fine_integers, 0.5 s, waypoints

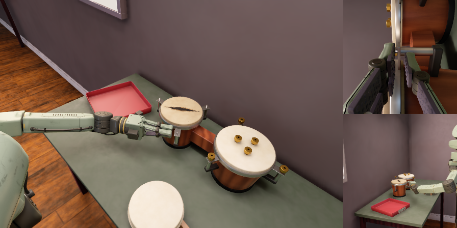R 622 -265 143, -4 -100 0, 0 0 -100, 13. Base. Camera 122 -303 697, 74 4 -68, 12 -99 7
62159,-26547,14255,-482,-21976,22023,1263,0,0,0

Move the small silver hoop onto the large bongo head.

62175,-28035,14454,-470,-21984,22024,1264,-16,5,-1
